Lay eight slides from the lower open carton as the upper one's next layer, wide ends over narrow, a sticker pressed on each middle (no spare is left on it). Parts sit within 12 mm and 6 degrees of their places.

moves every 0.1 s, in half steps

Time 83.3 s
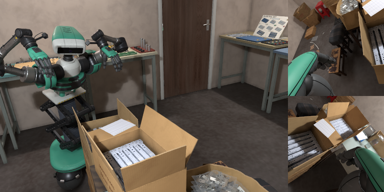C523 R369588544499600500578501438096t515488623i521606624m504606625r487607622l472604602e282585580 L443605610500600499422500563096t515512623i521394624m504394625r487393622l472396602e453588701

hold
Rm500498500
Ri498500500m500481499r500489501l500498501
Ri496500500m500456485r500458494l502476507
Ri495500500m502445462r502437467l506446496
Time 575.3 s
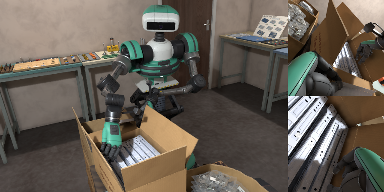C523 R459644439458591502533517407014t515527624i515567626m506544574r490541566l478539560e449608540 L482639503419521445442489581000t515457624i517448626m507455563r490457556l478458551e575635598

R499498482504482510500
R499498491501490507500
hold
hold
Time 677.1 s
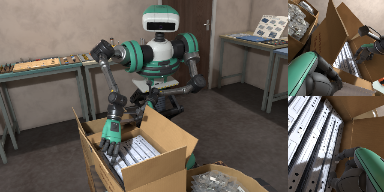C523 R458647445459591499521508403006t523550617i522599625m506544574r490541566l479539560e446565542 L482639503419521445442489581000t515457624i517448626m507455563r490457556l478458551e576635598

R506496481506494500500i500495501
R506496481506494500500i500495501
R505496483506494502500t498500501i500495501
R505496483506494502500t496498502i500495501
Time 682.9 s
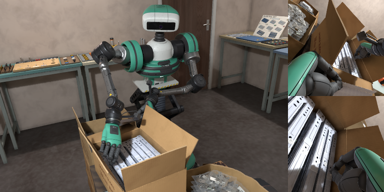C523 R459648437466592481529491405000t518556617i522562626m506544574r490541566l478539560e447566541 L482639503419520445442489581000t515457624i517448626m507455563r490457556l478458551e576635598

R499504502490500498500
R500502500488500497500
R499502502490500498500
R497504501490500498500
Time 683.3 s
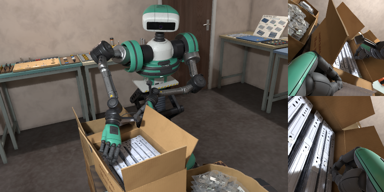C523 R459649437467591474528483406000t518556617i522562626m506544574r490541566l478539560e445565542 L482639503419521445442489581000t515457624i517448626m507455563r490457556l478458551e575635598

R497504501490500498500
R499504502490500498500
R499502502491500496500
hold
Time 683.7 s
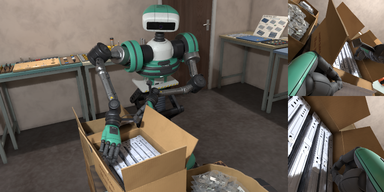C523 R459650437469589468528476407000t518556617i522562626m506544574r490541566l478539560e441568543 L482639503419521445442489581000t515457624i517448626m507455563r490457556l478458551e575635598

R500500500498500499500
hold
hold
hold
hold
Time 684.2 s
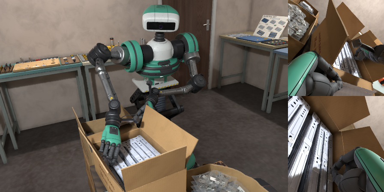C523 R459650437469589467528476407000t518556617i522562626m506544574r490541566l478539560e441568543 L482639503419521445442489581000t515457624i517448626m507455563r490457556l478458551e575635598

Rt503510494i500502500
Ri499502500
Ri499502500
Ri499502500
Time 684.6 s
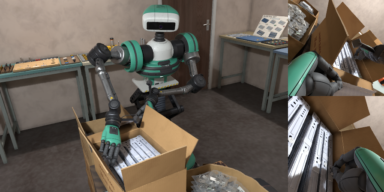C523 R459650437469589467528476407000t520562614i521567626m506544574r490541566l478539560e441568543 L482639503419521445442489581000t515457624i517448626m507455563r490457556l478458551e575635598

Ri500502500
Ri500502500
Ri500502500
Ri500502500
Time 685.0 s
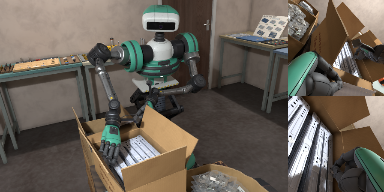C523 R459650437469589467528476407000t520564613i521572627m506544574r490541566l478539560e441568543 L482639503419521445442489581000t515457624i517448626m507455563r490457556l478458551e575635598

Ri500502500
hold
hold
hold
R500502500
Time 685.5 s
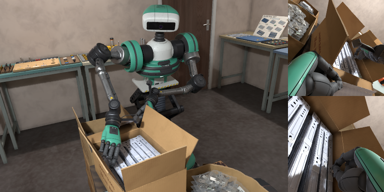C523 R459650437469589467528476407000t521565612i521573627m506544574r490541566l478539560e441568543 L482639503419521445442489581000t515457624i517448626m507455563r490457556l478458551e575635598

R500506500498500499500
R500508500494500500500
R500510500490500498500
R501510498485500494500
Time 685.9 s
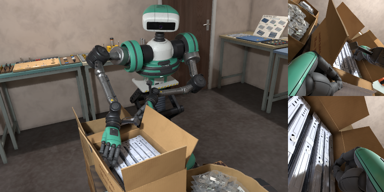C523 R460652437470588463528471409000t521565612i521573627m506544574r490541566l478539560e439571544 L482639503419521445442489581000t515457624i517448626m507455563r490457556l478458551e575635598

R499506497481500493500
R499506497479500494500
R500506496479500494500
R501508496477500493500e488528502
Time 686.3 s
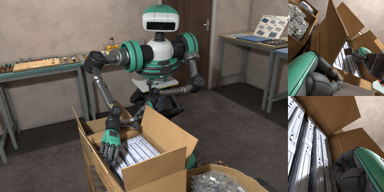C523 R460653435474583450526456414000t521565612i521574627m506544574r490541566l478539560e433578545 L482639503419521445442489581000t515457624i517448626m507455563r490457556l478458551e576635598

R501508496477500493500e496520500
R501506496478500496500e501518496
R501502496481500494500
R503502499
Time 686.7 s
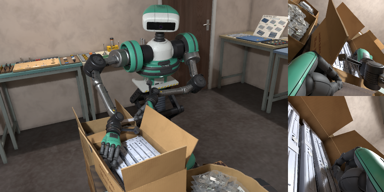C523 R461654434478576439524443421000t521565612i521574627m506544574r490541566l478539560e433582545 L482639503419521445442489581000t515457624i517448626m507455563r490457556l478458551e576635598

R500502500496500499500
hold
hold
hold
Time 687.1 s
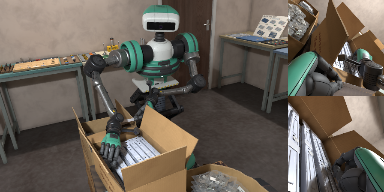C523 R461654434478575438524442422000t521565612i521574627m506544574r490541566l478539560e433583545 L482639503419521445442489581000t515457624i517448626m507455563r490457556l478458551e576635598

hold
R501500498
R501500498498500499500e509494495
R503500499e511492494
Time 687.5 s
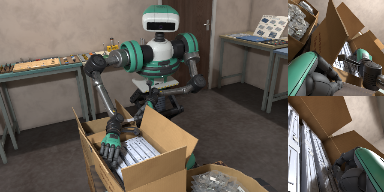C523 R461654434478575437523442422000t521565612i521574627m506544574r490541566l478539560e433583544 L482639503419521445442489581000t515457624i517448626m507455563r490457556l478458551e576635598

R503500499498500499500e508494497
R501498498498500499500e505498498
Re503500497
hold
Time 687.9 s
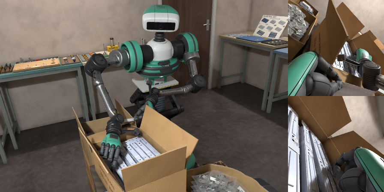C523 R461654434478574437523441423000t521565612i521574627m506544574r490541566l478539560e435582544 L482639503419521445442489581000t515457624i517448626m507455563r490457556l478458551e576635598

hold
hold
hold
Rt499495503i500502500
Rt498493504
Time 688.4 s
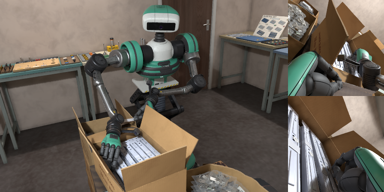C523 R461654433478574437523441423000t521564613i521574627m506544574r490541566l478539560e435582544 L482639503419520445442489581000t515457624i517448626m507455563r490457556l478458551e576636598

hold
Rt498495503i500502500
Rt498495503
Rt498493503
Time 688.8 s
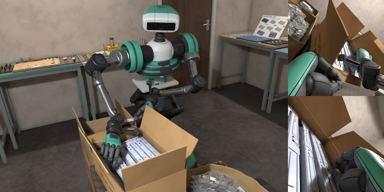C523 R461654433478574437523441423000t519559616i521577627m506544574r490541566l478539560e435582544 L482639503419520445442489581000t515457624i517448626m507455563r490457556l478458551e576636598

Rt498492504
Rt499491504
hold
Rt500492503
Rt501493503
Rt502495503
Rt503497502
R499500502506500502500t503499501
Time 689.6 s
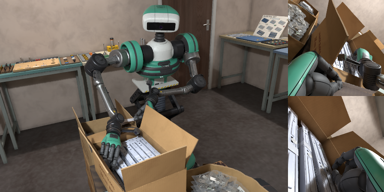C523 R461653433478574437523441423000t519557616i521577627m506544574r490541566l478539560e434582544 L482639504419520445442489581000t515457624i517448626m507455563r490457556l478458551e576636598

R499492504509500504500t503499501e504478501
R500490504514500503500t502499501
R500488504514500503500t499500501
R500494504516498504500t498500500
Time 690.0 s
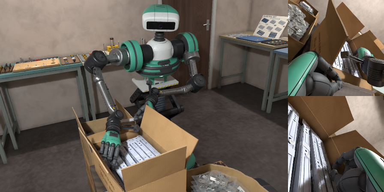C523 R461652434477578442524447419000t522556617i521577627m506544574r490541566l478539560e435577544 L482639503419520445442489581000t515457624i517448626m507455563r490457556l478458551e575635598

R500492504516498504500t497500500
R499494504516500504500
R499494504516500504500
R499492502515500506500
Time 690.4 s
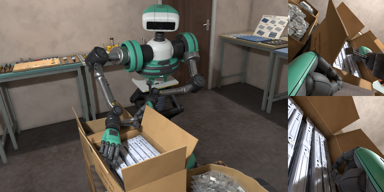C523 R460651436475584452526459413000t519556617i521577627m506544574r490541566l478539560e438572544 L482639503419521445442489581000t515457624i517448626m507455563r490457556l478458551e575635598

R501492503513500505500
R500494504515500506500
R499494504516500504500
R500494504515500506500
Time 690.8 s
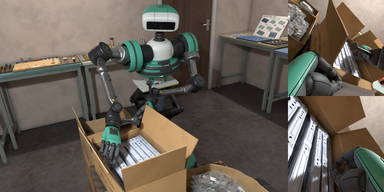C523 R460651437471588461528469409000t519556617i521577627m506544574r490541566l478539560e444566543 L482639503419521445442489581000t515457624i517448626m507455563r490457556l478458551e575635598

R501494503513502505500
hold
R500496500
R499498502502500501500
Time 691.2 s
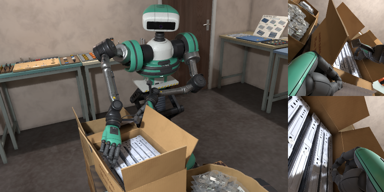C523 R459650437469589467528475407000t519556617i521577627m506544574r490541566l478539560e449563542 L483639503419520445442489581000t515457624i517448626m507455563r490457556l478458551e575635598

hold
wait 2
Rt501503498
hold
hold
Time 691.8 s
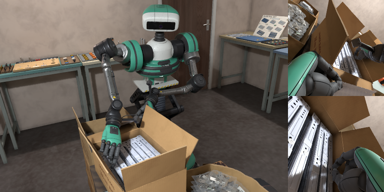C523 R459650437469589467528476407000t519559616i521577627m506544574r490541566l478539560e450562542 L482639503419521445442489581000t515457624i517448626m507455563r490457556l478458551e575635598

hold
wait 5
Ri500495500
Ri501496500
Ri501496500
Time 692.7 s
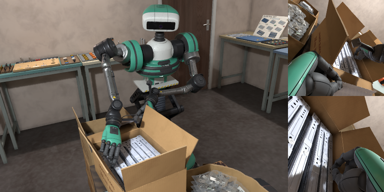C523 R459650437469589467528476407000t519559615i521573627m506544574r490541566l478539560e450562542 L482639503419521445442489581000t515457624i517448626m507455563r490457556l478458551e575635598

Ri500496500
Ri500496500
Ri499496500
Ri500495499
